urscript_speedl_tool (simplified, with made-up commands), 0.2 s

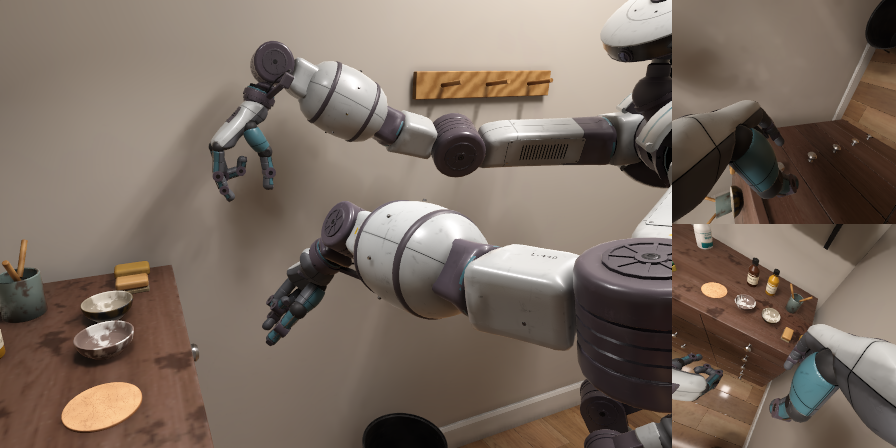R -181 227 955, 21 98 -1, -92 20 -34, 38, tips 21 18 153, 21 98 155, 9 54 92. L -118 449 775, -61 73 -30, 23 -20 -95, 38, tips 22 -18 153, 22 -98 155, 9 -55 93. Camera 1275, 0 31 95, 100 1 0

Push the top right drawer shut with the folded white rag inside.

halt
